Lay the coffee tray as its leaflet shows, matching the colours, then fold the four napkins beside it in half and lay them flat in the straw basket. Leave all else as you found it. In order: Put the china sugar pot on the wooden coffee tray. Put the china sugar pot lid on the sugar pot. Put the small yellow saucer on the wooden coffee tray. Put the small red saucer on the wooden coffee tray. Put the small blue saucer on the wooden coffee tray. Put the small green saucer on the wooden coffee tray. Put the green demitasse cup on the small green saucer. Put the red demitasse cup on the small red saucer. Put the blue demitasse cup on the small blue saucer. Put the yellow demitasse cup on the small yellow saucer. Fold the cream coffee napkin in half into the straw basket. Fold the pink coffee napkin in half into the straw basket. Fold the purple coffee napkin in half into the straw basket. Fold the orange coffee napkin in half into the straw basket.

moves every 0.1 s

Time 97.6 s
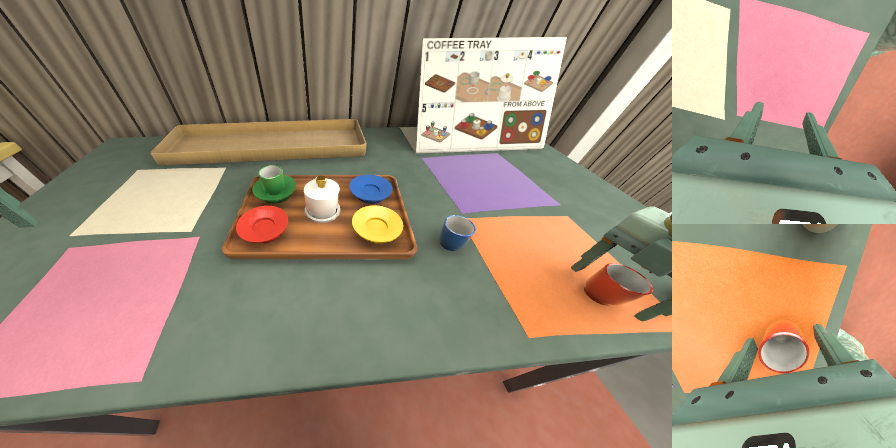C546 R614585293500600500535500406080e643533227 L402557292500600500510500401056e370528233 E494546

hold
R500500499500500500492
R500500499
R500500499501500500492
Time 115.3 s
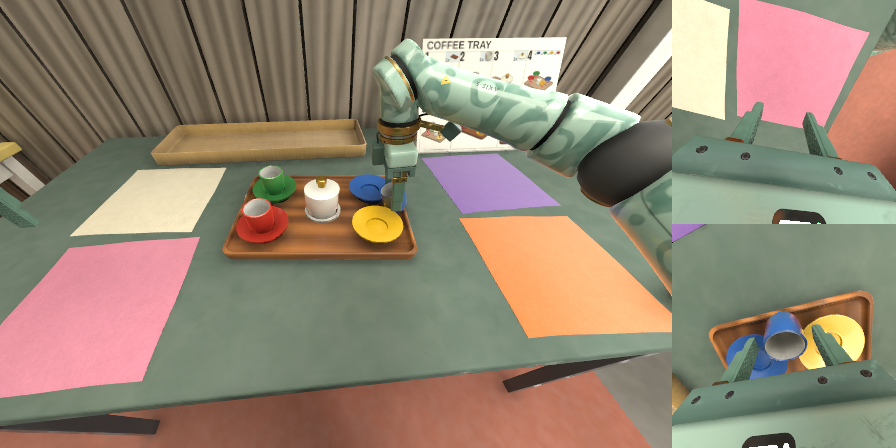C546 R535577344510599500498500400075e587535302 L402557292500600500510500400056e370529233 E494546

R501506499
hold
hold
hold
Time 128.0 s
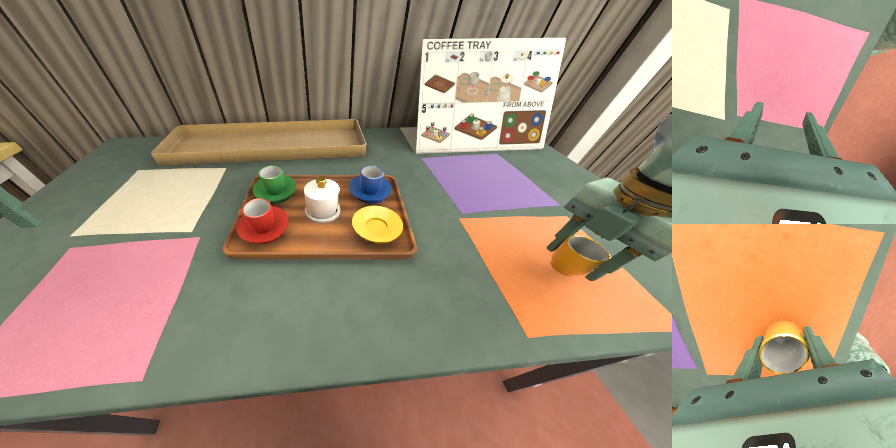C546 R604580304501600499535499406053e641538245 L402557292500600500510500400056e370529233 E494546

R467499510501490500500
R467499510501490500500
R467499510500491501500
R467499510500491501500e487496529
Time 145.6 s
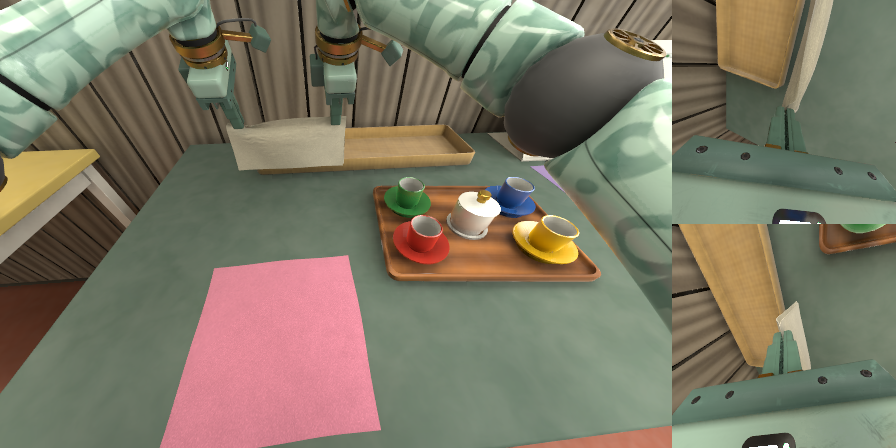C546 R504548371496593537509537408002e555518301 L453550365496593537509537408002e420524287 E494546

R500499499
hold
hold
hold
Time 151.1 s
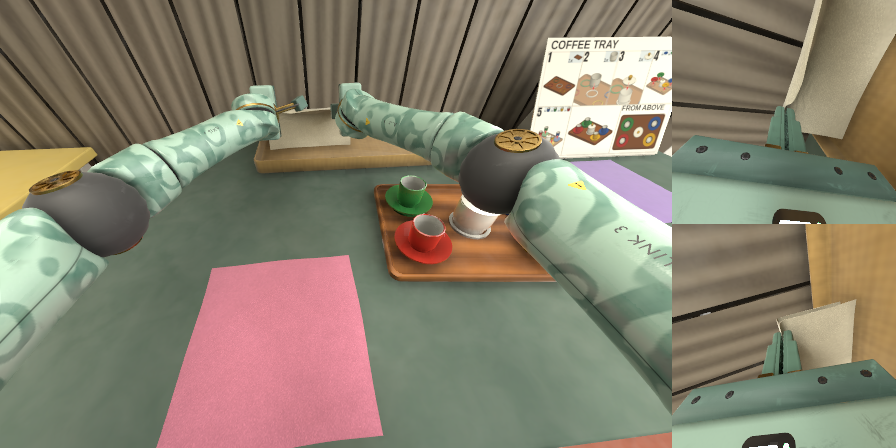C546 R510557419491526596503597474002e553538304 L460559413491526596502597474002e438544292 E494546

hold
Re503501502 Le497502501
hold
L499500500
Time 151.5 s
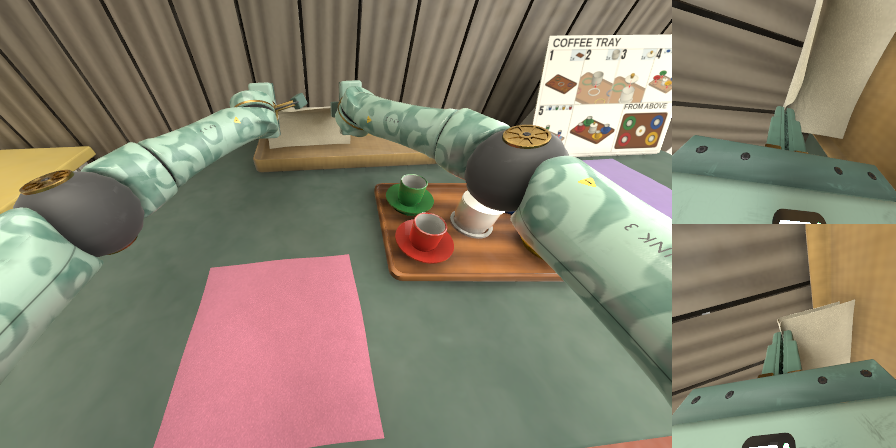C546 R510555418491526596503597474002e555537304 L460557412491526596502597474002e437543292 E494546

hold
hold
hold
hold
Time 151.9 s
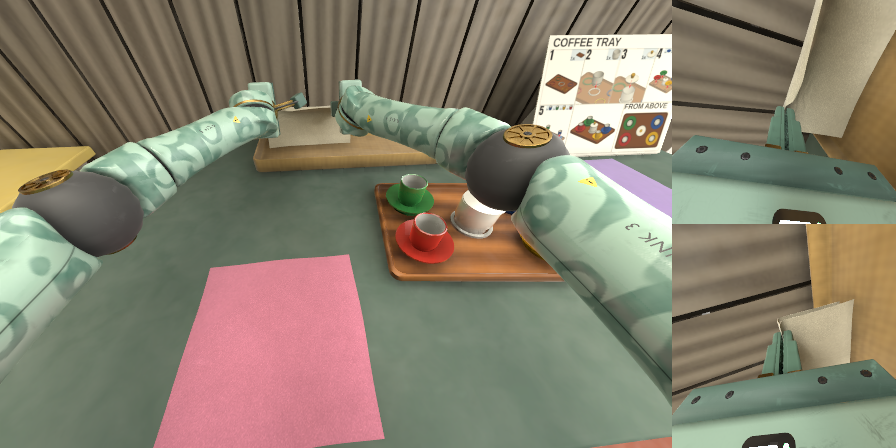C546 R510555418491526596503597474002e555537304 L459557412491526596502597474002e437543292 E494546

hold
hold
hold
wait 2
R500497501 L501497501
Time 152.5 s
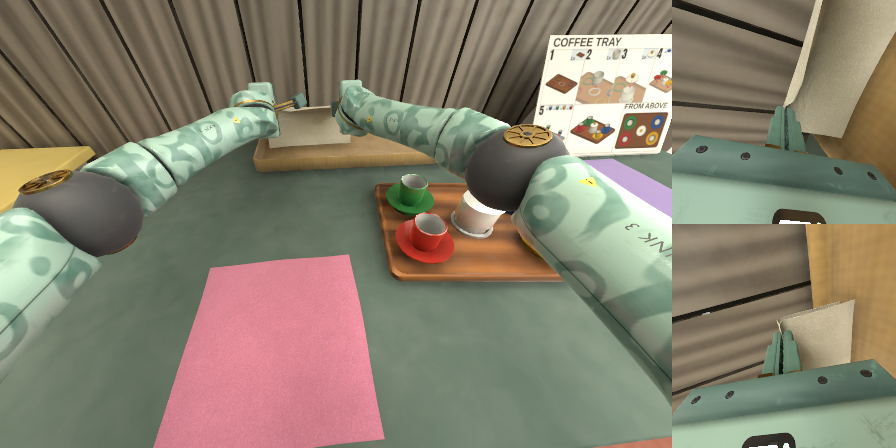C546 R510555418491526596503597475002e554537304 L459557412491526596502597474002e437543292 E494546

R500496502500500501500 L501495502
R500496504 L500495504
R500495505501500500500 L499496505501500499500
R499496505502500500500 L500498505
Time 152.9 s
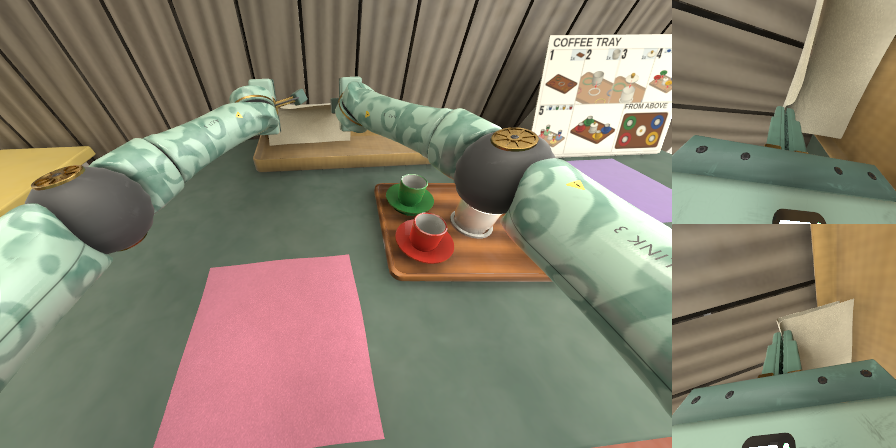C546 R510554419490526596502597474002e550537303 L460555414491526596502597474002e441542293 E494546

R499498505 L500499505502500500500
R500499504502500500500 L500499504
R499499503 L500500502
R500499501 L500499501501499500500
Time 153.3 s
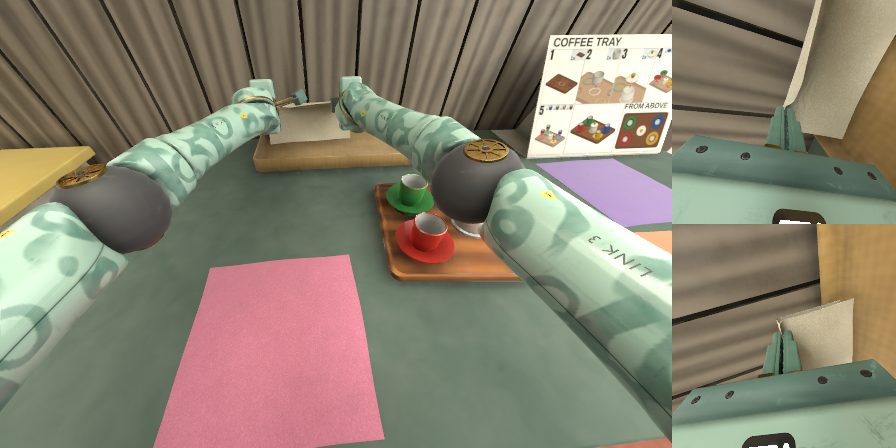C546 R510554422490523597502597477002e542540301 L459555416491524597502597476002e447542293 E494546

hold
hold
hold
hold
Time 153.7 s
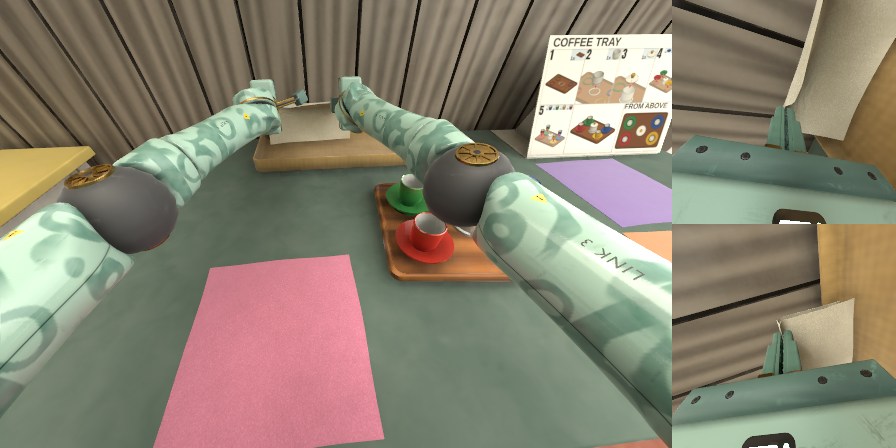C546 R510554422490523597502597477002e542540301 L460555416490523597502597477002e448542293 E494546

hold
hold
R499502499 L499503499
R499506498499500500500 L499507498499501500500
R499509495496500500500 L500510495496501500500
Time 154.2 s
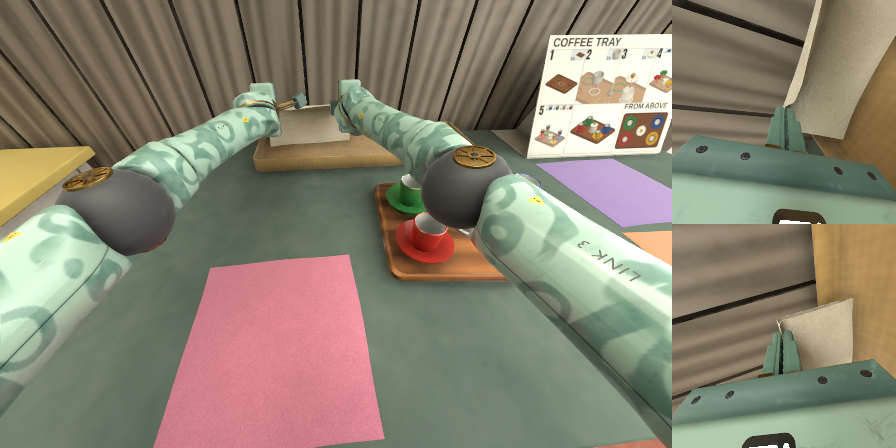C546 R510555422490524597502597476002e541541301 L459557416491524597502597476002e447543293 E494546

R501510491494500499500 L501510491493500500500
R503511488492500499500e526487506 L502509488491500499500
R502512486490499499500 L501510486491500499500
R502512485489500499500 L500511486491500499500
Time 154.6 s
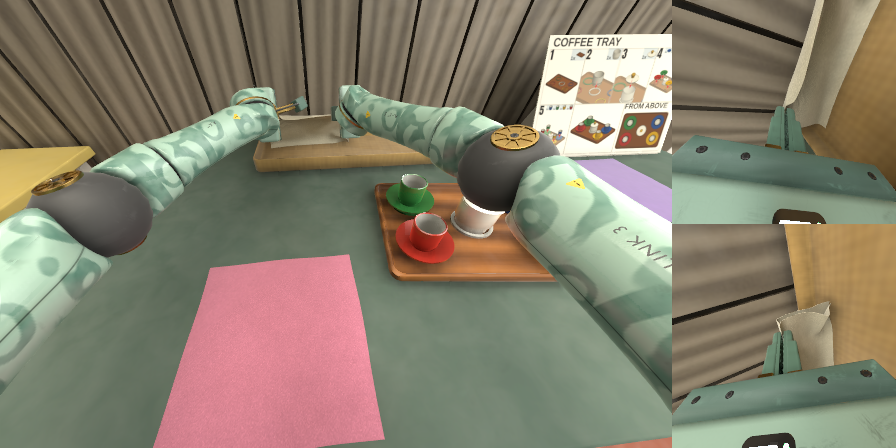C546 R510560417491535593503594465002e552537303 L460562411491536593503593465002e440544292 E494546

R502511486490500499500 L501511487490500499500
R502511486490500499500 L502511487490500499500
R502511486491500499500 L501511486491500499500
R501512485491500499500 L501511486491500499500
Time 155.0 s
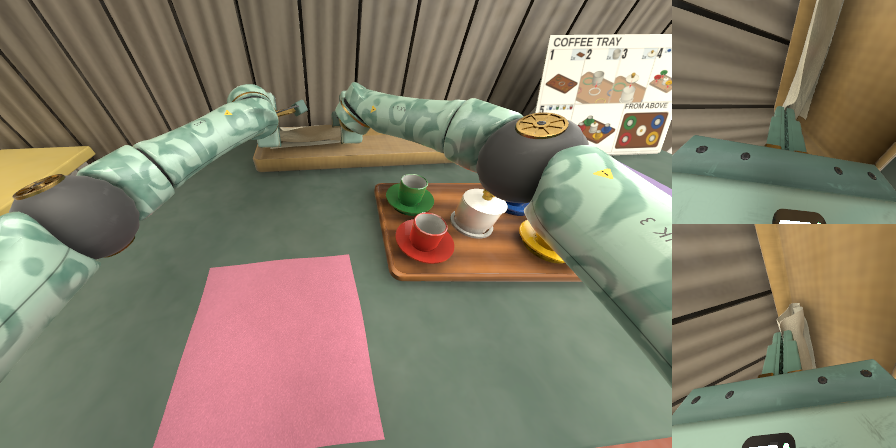C546 R511567411491550586505587451002e557534304 L460569405492550586505587450002e436544292 E494546

R501511486491500499500 L501511487491500499500
R501509488491500499500 L501510488491500500500
R501508489490500499500 L501509489491500500500
R502507489490500499500 L501508489491500499500
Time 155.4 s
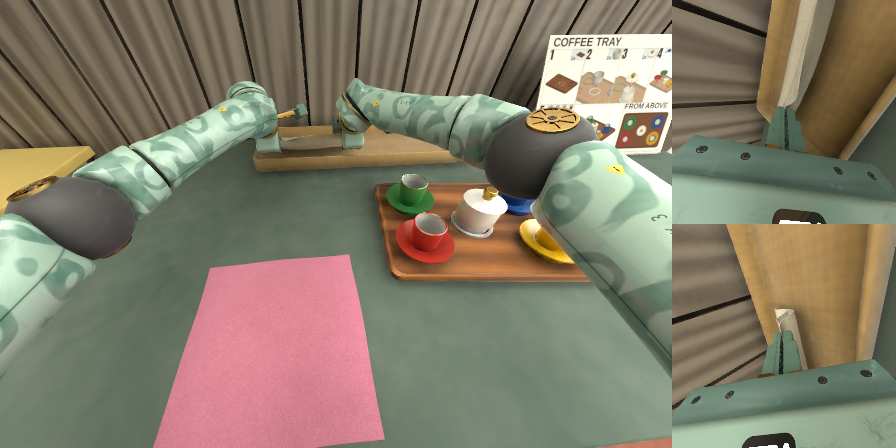C546 R511571406492562578506579439002e558533304 L461573400492561579506579439002e434545292 E494546

R501508489491500499500 L501508489490500499500
R501508489491500499500 L501508489490500499500
R501508489490500499500 L501508489490500499500
R501507489491500499500 L500508490491500499500
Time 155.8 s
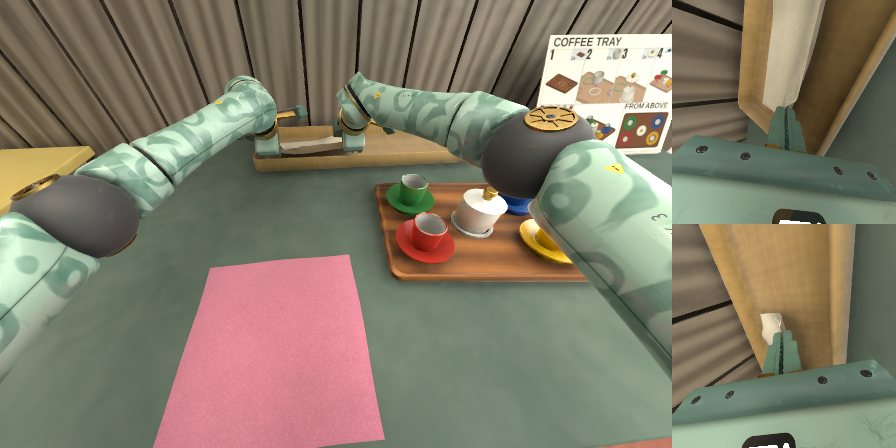C546 R512575401493572569507569428002e557532304 L461577395493573568507569428002e435544292 E494546

R501507490492500499500 L500507490492500500500
R502506491493500499500 L501506491493500500500
R501505492494500499500 L501505492494500499500
R501503493495500499500 L501504493495500499500
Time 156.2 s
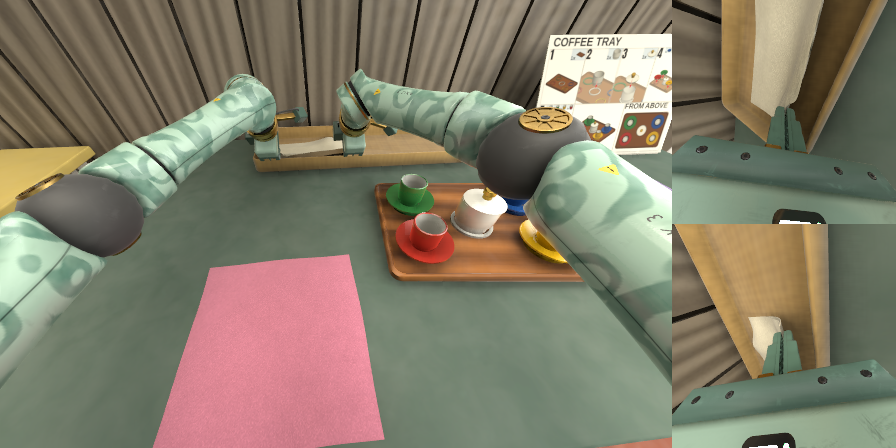C546 R512578398493579561508561422002e556532304 L462580392494579561508561421002e437544292 E494546

R501503495496500500500 L500503495496500500500
R501501497 L500501497
hold
hold
hold
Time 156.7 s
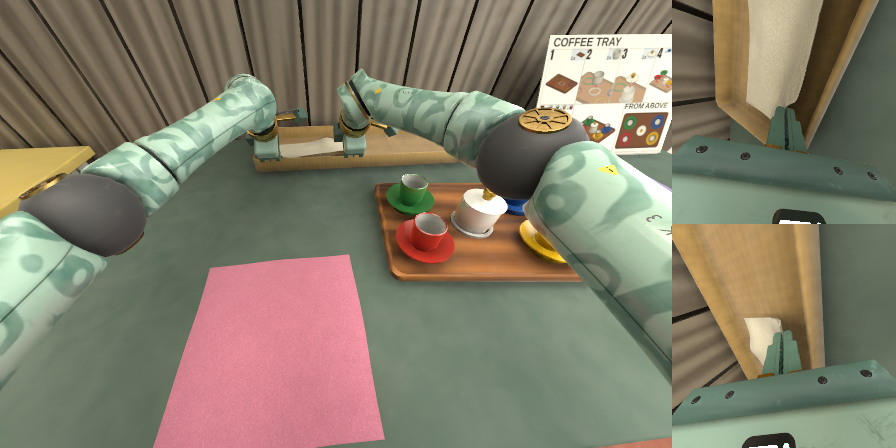C546 R512579397493580559508559420002e556533304 L462581391494581559508559420002e438544292 E494546

R500495503503501500500 L500495503503500500500
R499492507506501500500 L500491506506500501500e495496499
R499489510509500501500 L499488509509500501500e494496499
R499486511511500501500 L499486512511500501500
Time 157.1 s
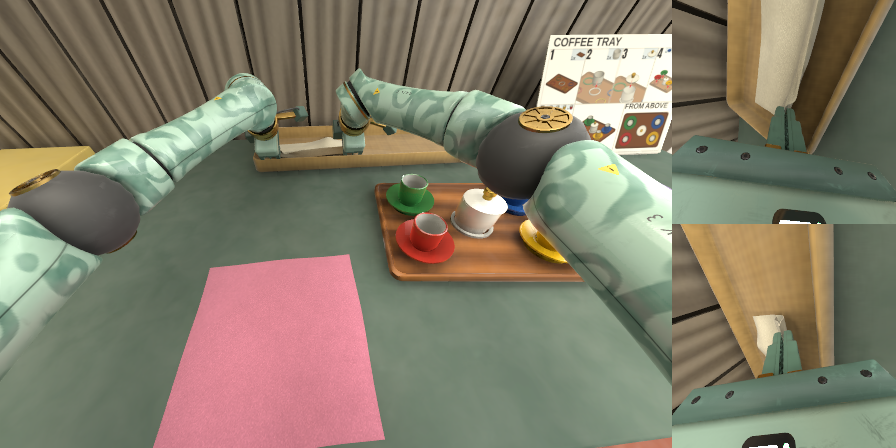C546 R512577399494577564507564424002e556532304 L461579393493577564507564423002e436543292 E494546

R499485513512500501500 L499484513513500501500
R499485514513500501500 L498484514513500501500
R498484515513500501500 L498484514513500501500
R498483515513500501500 L499483514513500501500
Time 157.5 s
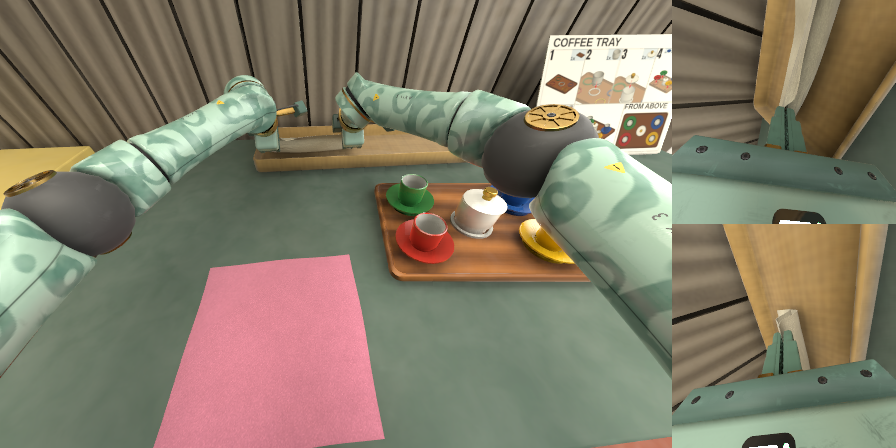C546 R511570406493562578506579438002e557532304 L461572400492562578506578438002e435543292 E494546

R499484514512500501500 L499483514513500501500
R499485513511500501500 L499485513512500501500
R499487512510500501500 L499487511510499501500
R499489510509500501500 L499488510508499501500
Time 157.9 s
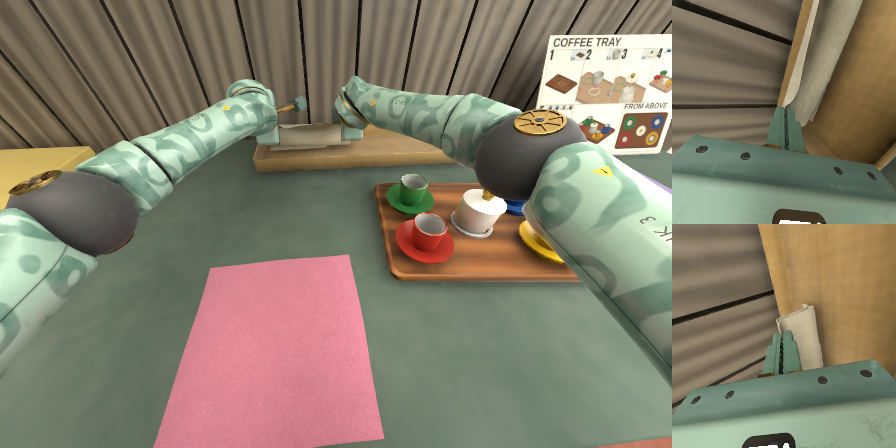C546 R511564412492550586505587451002e555533304 L460566406492549587505587451002e436543292 E494546

R499490508507500501500 L499490508507500501500
R499492505505500501500 L500493505505500500500
R500496502503500500500 L499496502503500500500
R500498500
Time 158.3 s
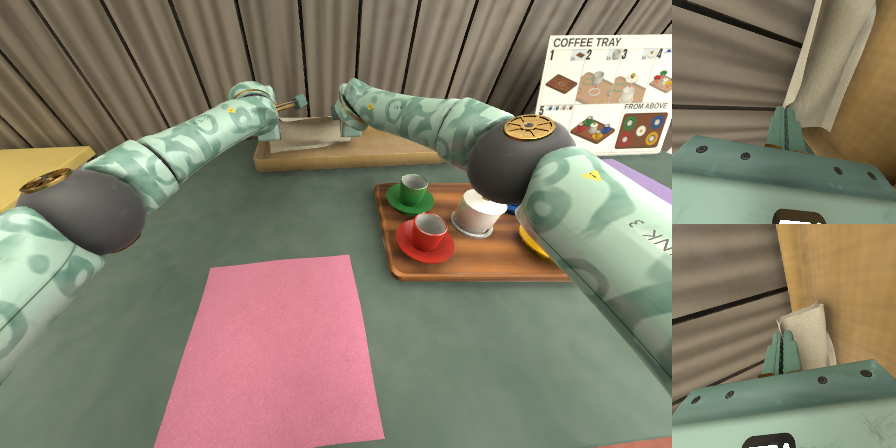C546 R511561415491541591504591459002e554534303 L460563409491541591504591459002e438543292 E494546

hold
hold
hold
R500497502502500501500 L500496501502500500500
R500493504504500501500 L500493504504500500500
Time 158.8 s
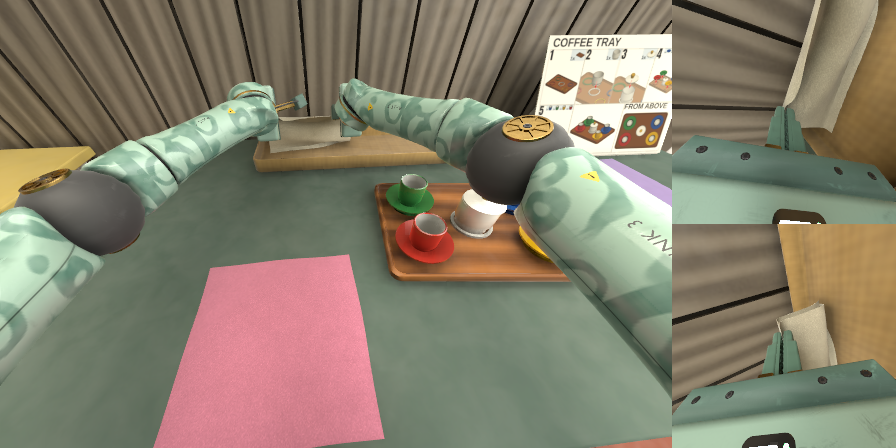C546 R511561415491541591504591460002e553534303 L460563409491540591504591460002e438543292 E494546

R500491506506500501500 L500491506505500501500
R499489507507500501500 L500490507506500501500
R499489507507500501500 L500490507507500501500
R499490506506500500500 L499491506506500501500
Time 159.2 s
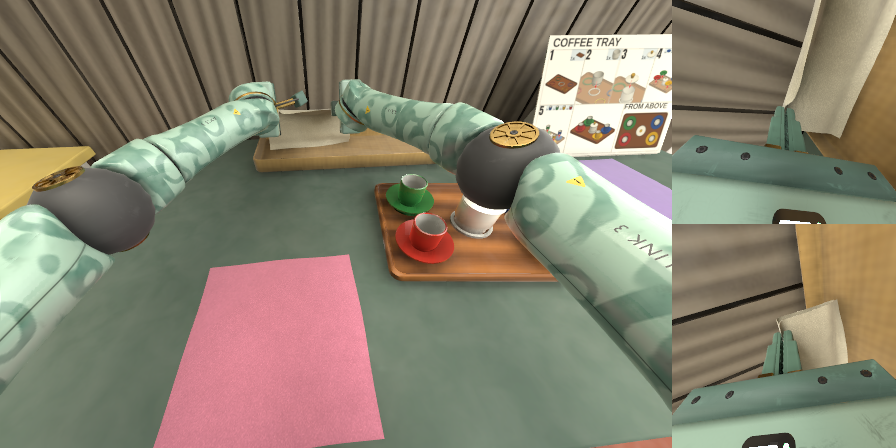C546 R510557418491533594503595467002e551536303 L460559413491533594503594467002e441542293 E494546

R499492506505500500500 L500492505505500500500
R499493506505500501500 L500493505504500500500
R499494505504500501500 L500495505504500500500
R500495503503500500500 L500496503503500501500
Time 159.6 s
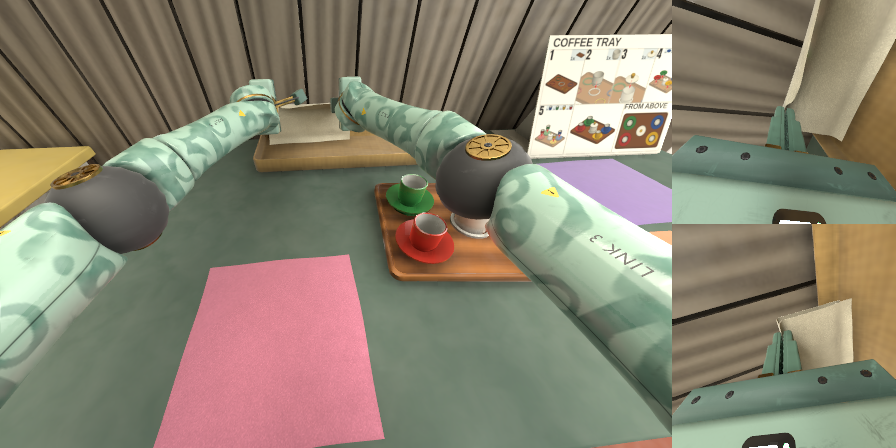C546 R510554421490526596502597474002e544539302 L459556415491526596502596474002e446542293 E494546

R500497501 L499497501
R500498500501500500500 L501498500501500500500
hold
L500499499
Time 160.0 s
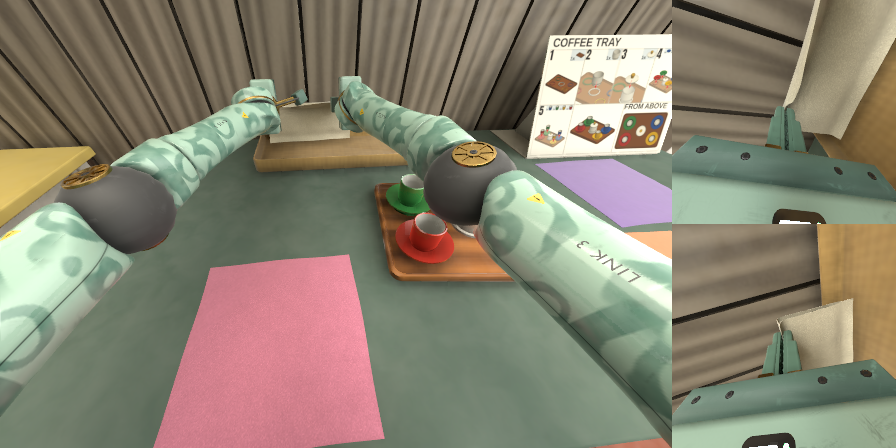C546 R510554422490524597502597476002e542540301 L459555416491524597502597476002e448542293 E494546

hold
hold
hold
hold
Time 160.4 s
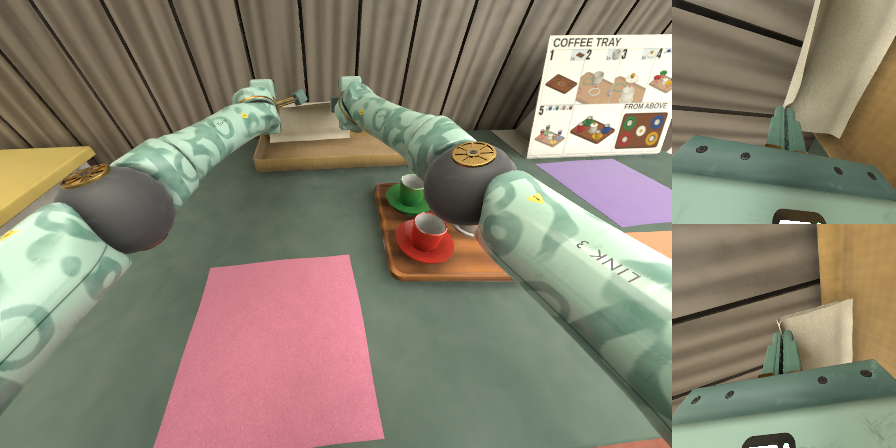C546 R510554422490524597502597476002e542540301 L459555416491524597502597476002e447542293 E494546

hold
hold
hold
hold
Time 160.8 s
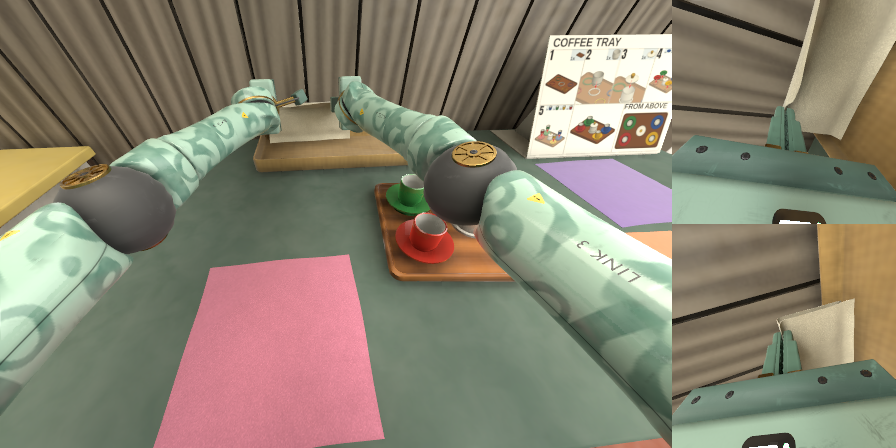C546 R510554422490524597502597476002e542540301 L459555416491524597502597476002e447542293 E494546

hold
hold
hold
R500502499 L500502499
R499505498 L500505498
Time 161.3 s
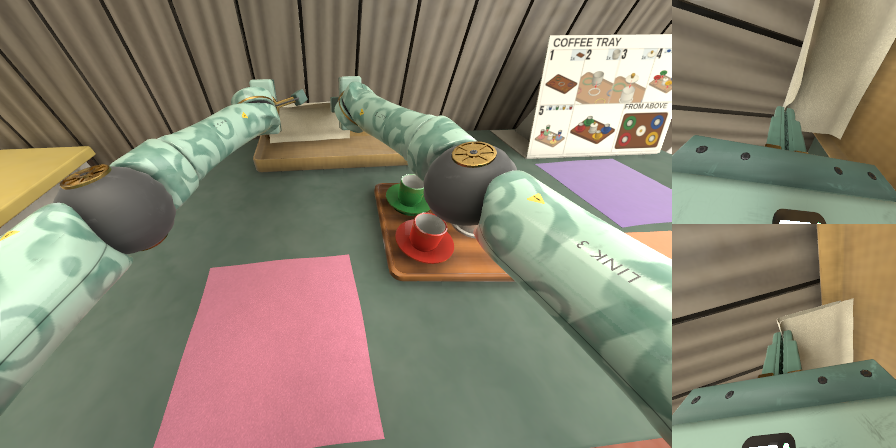C546 R510554422490524597502597476002e542540301 L459555416491524597502597476002e447542293 E494546

R499505495499500499500 L500506496499500500500
R501505491497500499500 L500504492497500499500
R502504488495500500500 L501501489496500499500
R502503487495500500500 L501500488496500500500
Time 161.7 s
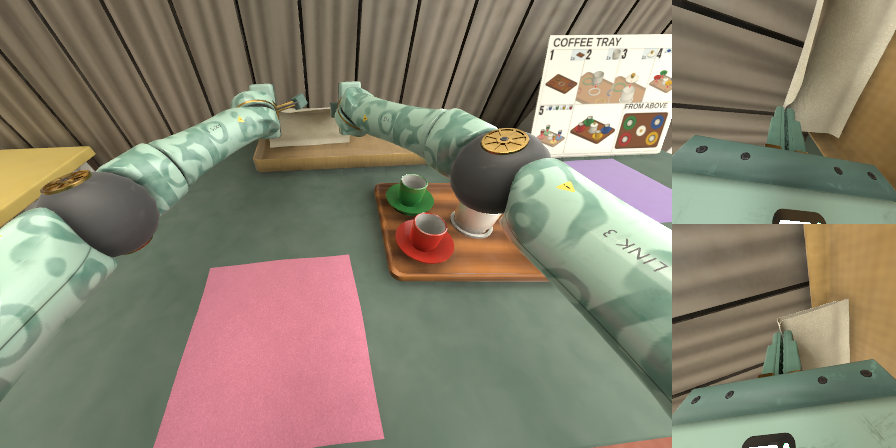C546 R510556419491527596503596473002e551536303 L460558413491528596503596472002e441544292 E494546

R502501488496500499500 L501500488496500500500
R502500490496500500500 L501500490496500499500
R501500492496500500500 L500499492
R501500494 L500499494498500500500
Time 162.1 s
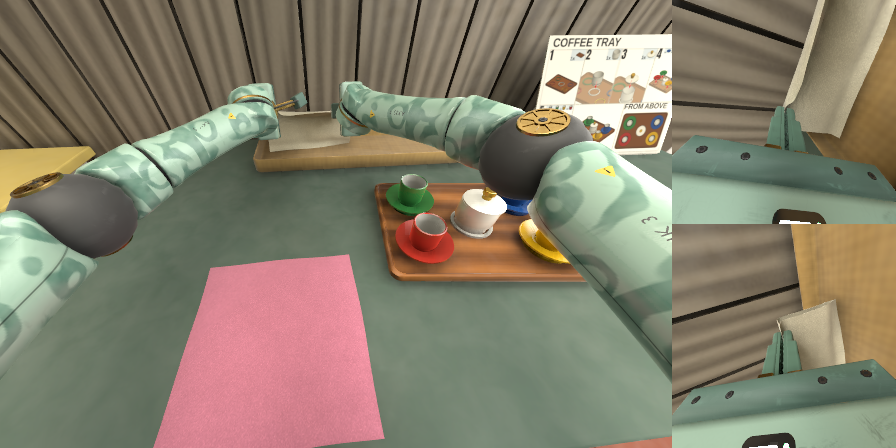C546 R511557415491533594503595468002e557532304 L460559409491533594504594467002e435544292 E494546

R501500496 L500499496
hold
hold
hold
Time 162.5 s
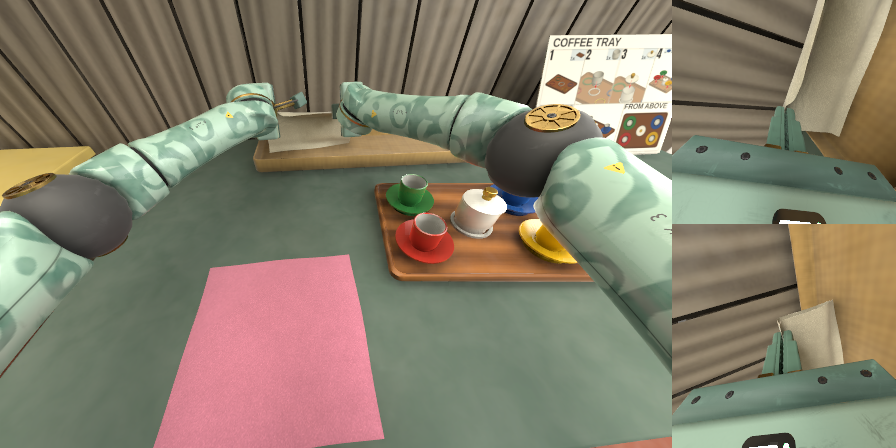C546 R511557414491534594503594467002e558532304 L460559408491534594503594466002e434544292 E494546

hold
hold
hold
R500500499499500501500 L500497501501500501500
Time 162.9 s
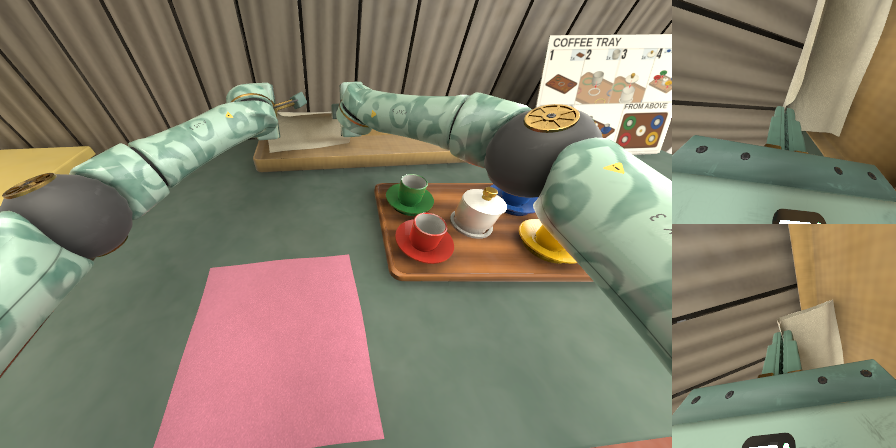C546 R511557414491534594503594467002e558532304 L460559408491534594503594466002e434544292 E494546

R500501499498500502500 L500494502501500503500
R499502499497501503500 L501492504502501504500
R499503499497502503500 L501491505503502504500
R499504499497502503500 L499493507503502504500
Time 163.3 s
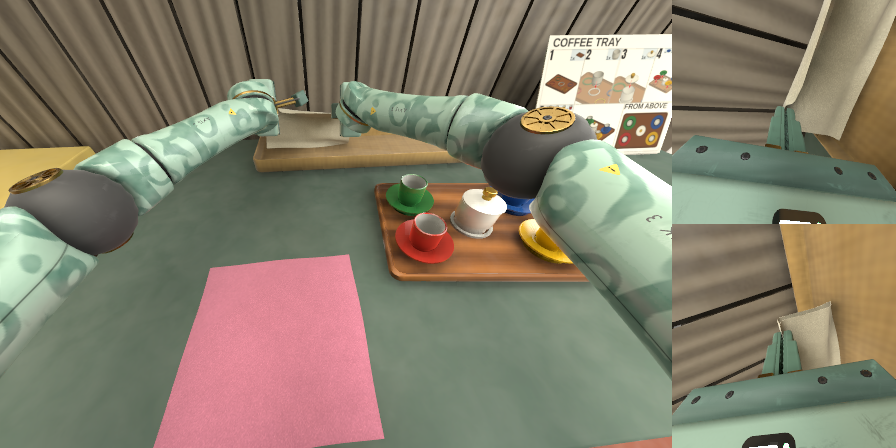C546 R510559414491537593500593463002e557532304 L460557410490532594499595468002e436543292 E494546

R500504499497502503500 L500494507503503503500
R500504498498503503500 L501495506504503503500
R499503498498503502500 L500496505504502503500
R499502499 L500497505503502502500
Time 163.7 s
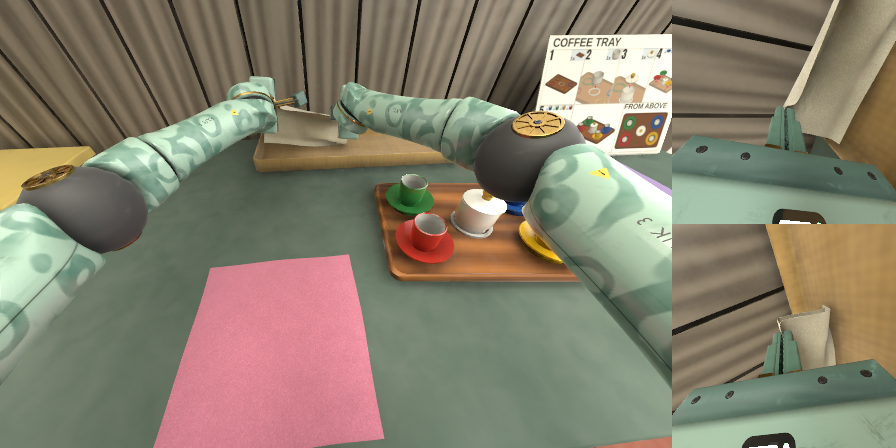C546 R510561414493540591494591459002e555533304 L460555414493526596492596474002e440542292 E494546

R500501499499501501500 L501497503502502501500
L500498501
hold
R500499499
